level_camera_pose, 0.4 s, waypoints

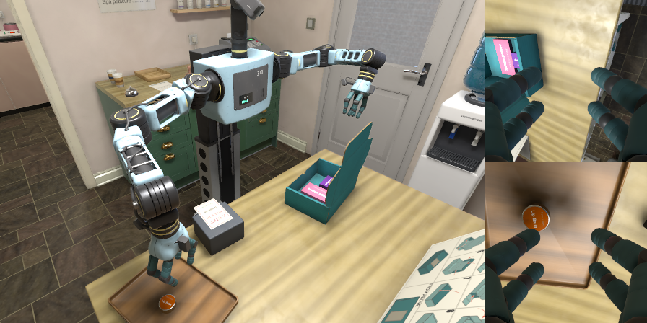R -163 556 390, 1 100 1, 45 -2 89, 44, tips 19 -31 131, 19 30 131, -19 30 131, -19 -30 131. L 449 447 1038, -30 91 -30, 63 42 65, 43, tips 18 30 131, 19 -30 131, -19 -30 130, -19 30 131. Base. Camera 663, -1 55 83, 100 1 0
R459639347501600501545498589044t500500500i500500500m500500500r500500500 L612612509470591470563542565043t500500500i500500500m500500500r500500500 B500500500

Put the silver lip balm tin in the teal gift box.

R451649340500600500533500594045 Lt500500499m500501500
